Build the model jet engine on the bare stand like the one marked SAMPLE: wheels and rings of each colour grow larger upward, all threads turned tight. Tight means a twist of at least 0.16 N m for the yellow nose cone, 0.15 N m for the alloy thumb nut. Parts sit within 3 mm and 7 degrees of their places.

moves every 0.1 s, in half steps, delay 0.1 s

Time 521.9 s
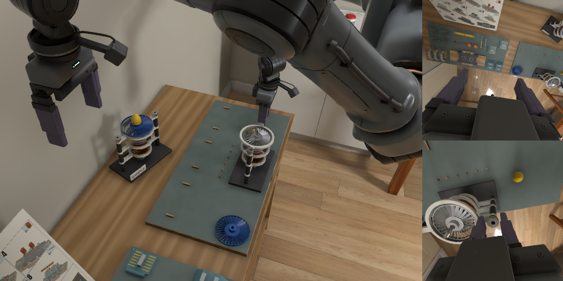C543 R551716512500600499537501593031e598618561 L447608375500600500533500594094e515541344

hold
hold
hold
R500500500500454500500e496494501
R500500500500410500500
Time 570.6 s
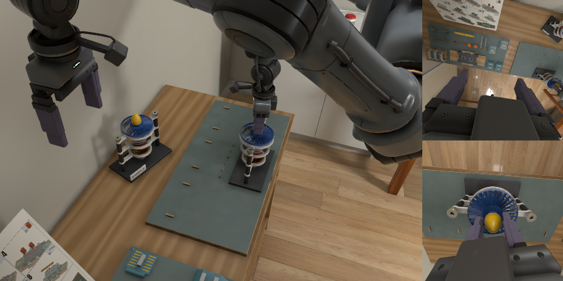C543 R544710492500600500502500400040e568603551 L447609375500600500533500594094e515541344

R500500500500396500500e489482494
R500498500499396502500
R500498500500396500500e498496499
R500500500500396500500
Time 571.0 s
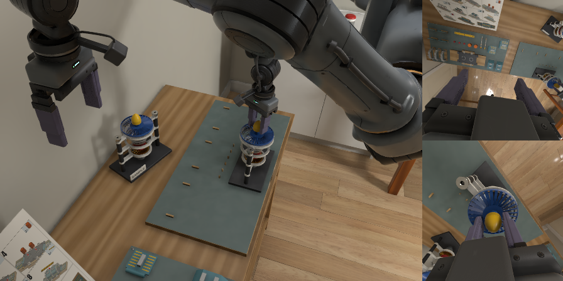C543 R544710492500600500574500432040e566600549 L447608375500600500533500594094e516541345

R500502500500396500500
R500500500500396500500
R500500500500396500500e504506506
R500500500500394500486
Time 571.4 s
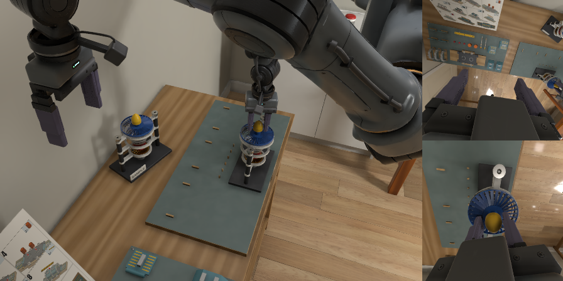C543 R544710492500600500600500496040e565598549 L447608375500600500533500594094e515541344

R502500501500396500500
R498500499500410500500
R502500501500486500500
R498500499499566502500
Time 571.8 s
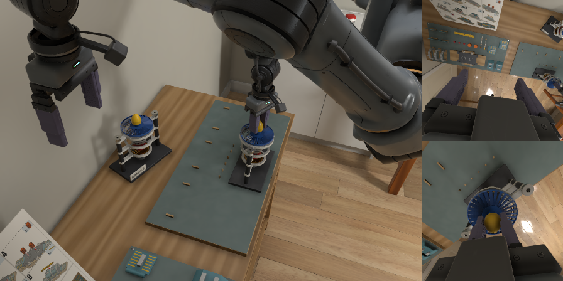C543 R544710492501600500574499567031e565598548 L447608375500600500533500594094e515541344

R498500499500598500500
R498500499500604500500
R498500499500604500500
R498500499500604500500
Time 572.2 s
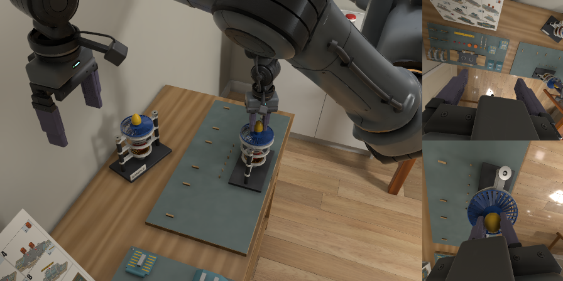C543 R544710492501600500600499499031e567602550 L447608375500600500533500594094e515541344

R498500499500604500500e508510507
R498500499500604500500
R498500499500604500500
R498500499500606500500
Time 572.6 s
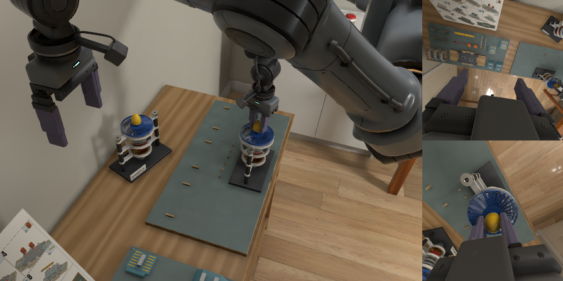C543 R544710492500600500569499428031e569605551 L447608375500600500533500594094e515541344

R498500499500606500500e506512502
R498500499500604500500
R498500499500604500500
R498500499500604500500e506512502
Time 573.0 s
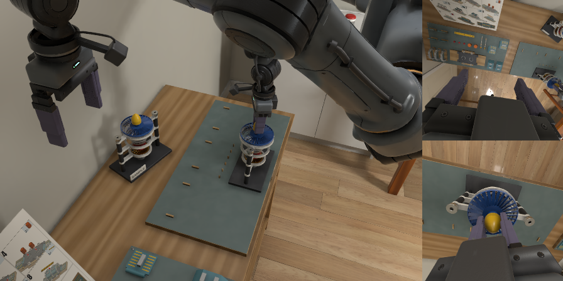C543 R544710492500600500495500400031e571608552 L447608375500600500533500594094e515541344

R498500499500604500500
R497500501500604500500
R497500501500604500500e503508499
R497500501500606500500
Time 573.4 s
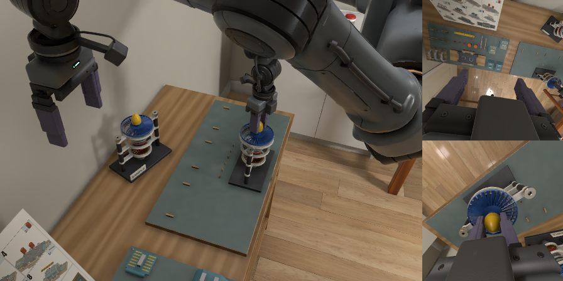C543 R544710491500600500424500435031e573611552 L447608375500600500533500594094e516541344

R497500501500606500500
R497500501500604500500
R497500501500604500500e503508499
R497500501500604500500e498500499
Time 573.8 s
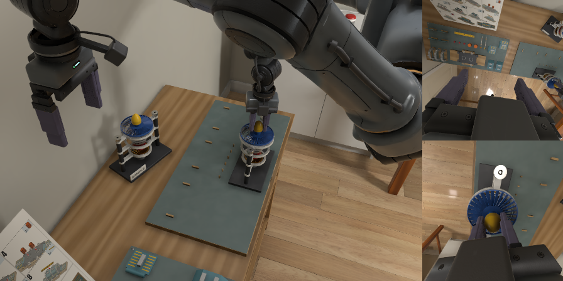C543 R544710491500600500400500510031e574614553 L447608375500600500533500594094e516541344

R497500501500604500500e492490497
R497500501500604500500
R499500502500604500500e502504501
R499500502500604500510
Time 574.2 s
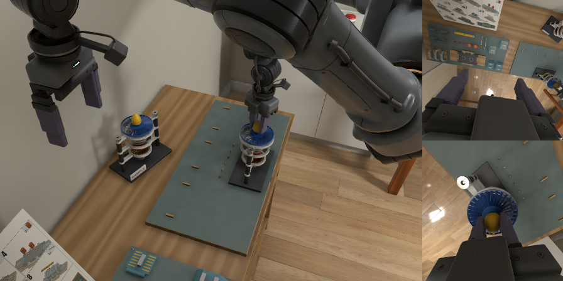C543 R544710492500600501438499579031e573614552 L447608375500600500533500594094e516541344

R499500502500604500509
R500500500500598500500e506508502
R500500500500560500500
R500500500500520500500
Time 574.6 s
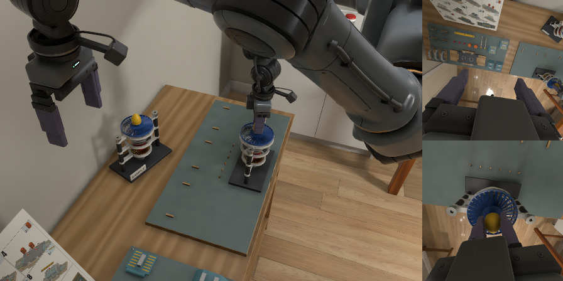C543 R544710492500600501507499600033e574616552 L447608375500600500533500594094e516541344

R500500500
hold
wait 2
R500500500500454500500
R500500500500410500500
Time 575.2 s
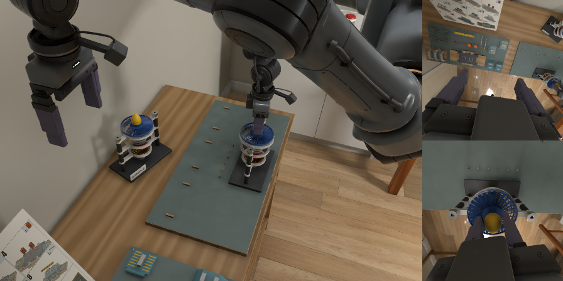C543 R544710492500600501511499599040e574616552 L447608375500600500533500594094e515541344

R500500500500398500500e494486500
R500500500500396500500
R500500500500396500500
R501500498500396500500e494486500
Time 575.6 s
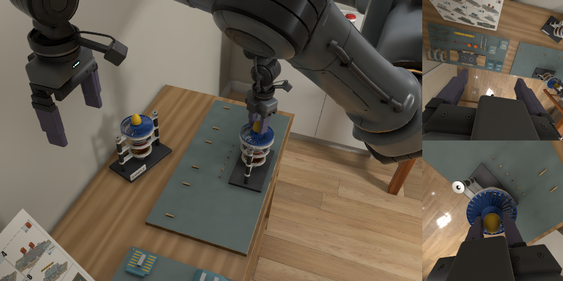C543 R544710492500600501441499580040e573614552 L447608375500600500533500594094e515541344

R500500500500396500500
R499498502500396500500
R500500500500396500500
R500500500500394500500e491486495
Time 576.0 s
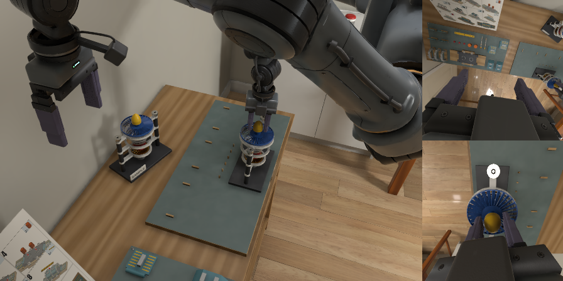C543 R544710492500600500400500503040e572611552 L447608375500600500533500594094e516541345

R500500500500396500500
R498500499500396500500
R500500500500396500500e491486495
R500500500500396500500
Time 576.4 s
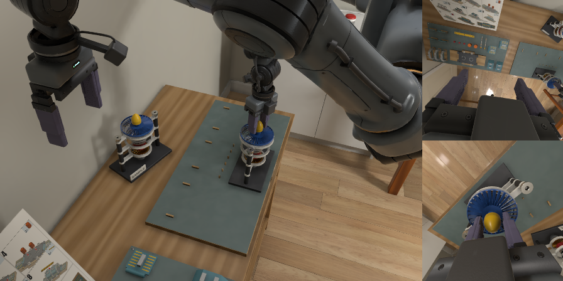C543 R544710492500600500429500429040e571609552 L447608375500600500533500594094e516541344

R500500500500396500500
R503500499500396500500e491482497
R500500500499396502500
R500500500500396500500
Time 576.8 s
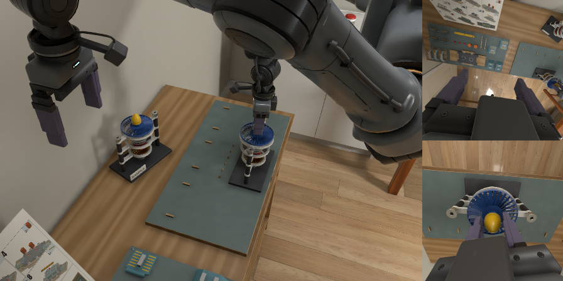C543 R544710492500600500502500400040e569605551 L447608375500600500533500594094e515541344

R500500500500396500500
R500500500500396500500
R500500500500396500500e487478494
R500498500500396500500
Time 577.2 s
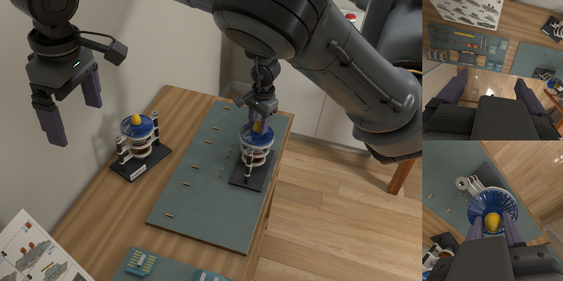C543 R544710492500600500574500432040e567603550 L447608375500600500533500594094e516541345

R499498502500396500500
R500500500500396500500e505508504
R500500500500396500500
R500502500500396500486
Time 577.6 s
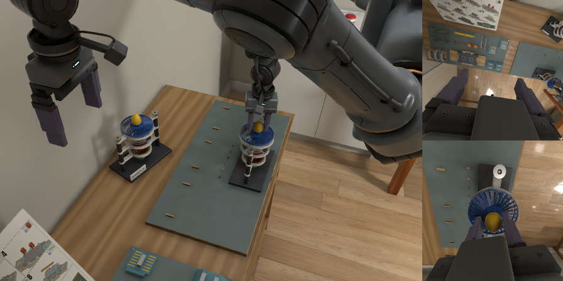C543 R544710492500600500600500507040e566600549 L447608375500600500533500594094e516541345

R498500499500396500500
R500500500500410500500
R502500501500484500500
R500500500500564500500e504508501
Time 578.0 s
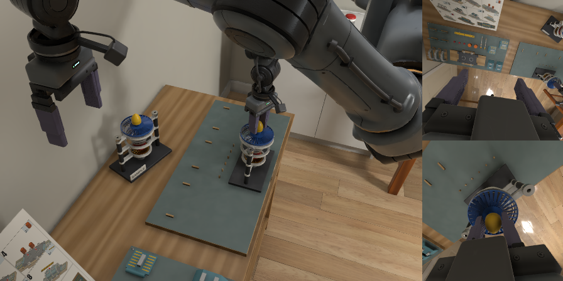C543 R544710492500600500574500567031e565598548 L447608375500600500533500594094e516541344

R498500499500598500500
R498500499500606500500
R498500499500606500495
R498500499500604500500e507512504
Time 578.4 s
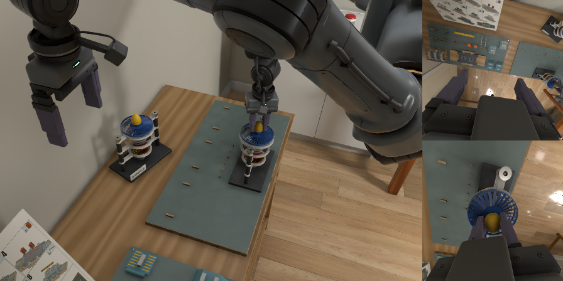C543 R544710492500600500600500500031e566601550 L447608375500600500533500594094e516541345

R498500499500604500500
R498500499500604500500
R498500499499606502500
R498500499499606502500e508512503
